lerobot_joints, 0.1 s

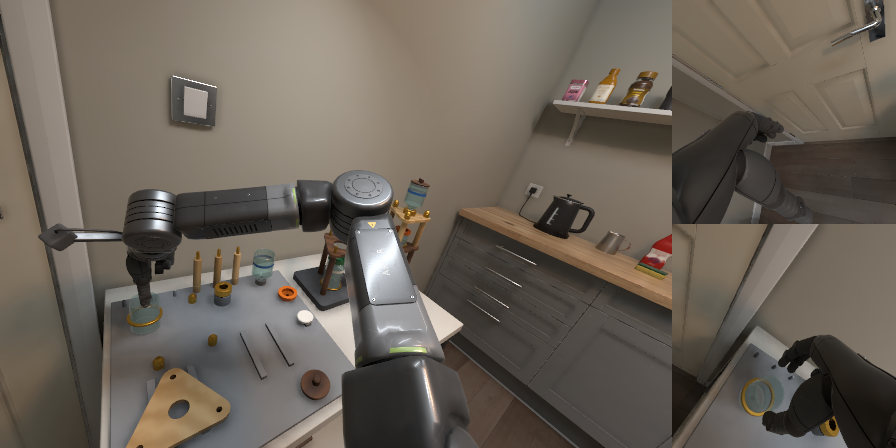R joints -35 127 45 102 72 -65 81, 595 -358 107, 0 0 -100, 86 -50 0, 60, tips 15 9 124, 24 84 126, 6 84 125, -10 41 66, -21 39 60. L joints 124 16 -53 77 64 -115 50, 568 79 383, 0 0 -100, -100 0 0, 96, tips 15 12 123, 21 -106 124, 4 -106 125, -13 -107 122, -28 -104 102. Torso joints 130. Base. Head -68 17. Camera 163 -88 496, 27 -89 -37, -90 -37 23
{"right_j1.pos": -35.2, "right_j2.pos": 126.5, "right_j3.pos": 44.6, "right_j4.pos": 102.2, "right_j5.pos": 72.4, "right_j6.pos": -64.5, "right_j7.pos": 80.6, "right_grip.pos": 63, "right_thumb_x.pos": 15.2, "right_thumb_y.pos": 9.0, "right_thumb_z.pos": 124.4, "right_index_x.pos": 23.7, "right_index_y.pos": 84.2, "right_index_z.pos": 125.8, "right_middle_x.pos": 6.1, "right_middle_y.pos": 84.5, "right_middle_z.pos": 125.2, "right_ring_x.pos": -10.0, "right_ring_y.pos": 40.7, "right_ring_z.pos": 65.6, "right_little_x.pos": -21.5, "right_little_y.pos": 38.7, "right_little_z.pos": 59.7, "left_j1.pos": 123.6, "left_j2.pos": 15.8, "left_j3.pos": -53.4, "left_j4.pos": 77.5, "left_j5.pos": 64.0, "left_j6.pos": -115.0, "left_j7.pos": 50.0, "left_grip.pos": 100, "left_thumb_x.pos": 15.1, "left_thumb_y.pos": 12.0, "left_thumb_z.pos": 123.1, "left_index_x.pos": 21.1, "left_index_y.pos": -105.7, "left_index_z.pos": 124.2, "left_middle_x.pos": 4.0, "left_middle_y.pos": -106.2, "left_middle_z.pos": 125.3, "left_ring_x.pos": -12.5, "left_ring_y.pos": -106.9, "left_ring_z.pos": 121.5, "left_little_x.pos": -28.1, "left_little_y.pos": -104.4, "left_little_z.pos": 102.2, "t1.pos": 129.5, "forward.pos": 0.0, "left.pos": 0.0, "turn_left.pos": 0.0, "pan.pos": -68.1, "tilt.pos": 17.0}

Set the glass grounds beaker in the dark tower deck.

{"right_j1.pos": -35.7, "right_j2.pos": 126.4, "right_j3.pos": 44.3, "right_j4.pos": 102.4, "right_j5.pos": 71.7, "right_j6.pos": -64.0, "right_j7.pos": 81.2, "right_grip.pos": 63, "right_thumb_x.pos": 15.3, "right_thumb_y.pos": 8.2, "right_thumb_z.pos": 124.0, "right_index_x.pos": 23.5, "right_index_y.pos": 84.7, "right_index_z.pos": 125.4, "right_middle_x.pos": 5.7, "right_middle_y.pos": 84.6, "right_middle_z.pos": 125.3, "right_ring_x.pos": -10.1, "right_ring_y.pos": 40.6, "right_ring_z.pos": 64.9, "right_little_x.pos": -21.2, "right_little_y.pos": 38.7, "right_little_z.pos": 59.9, "left_j1.pos": 123.6, "left_j2.pos": 15.9, "left_j3.pos": -53.4, "left_j4.pos": 77.4, "left_j5.pos": 64.0, "left_j6.pos": -115.0, "left_j7.pos": 50.0, "left_grip.pos": 100, "left_thumb_x.pos": 15.1, "left_thumb_y.pos": 12.0, "left_thumb_z.pos": 123.1, "left_index_x.pos": 21.1, "left_index_y.pos": -105.7, "left_index_z.pos": 124.2, "left_middle_x.pos": 4.0, "left_middle_y.pos": -106.2, "left_middle_z.pos": 125.3, "left_ring_x.pos": -12.5, "left_ring_y.pos": -106.9, "left_ring_z.pos": 121.5, "left_little_x.pos": -28.1, "left_little_y.pos": -104.4, "left_little_z.pos": 102.2, "t1.pos": 129.5, "forward.pos": 0.0, "left.pos": 0.0, "turn_left.pos": 0.0, "pan.pos": -68.0, "tilt.pos": 17.1}
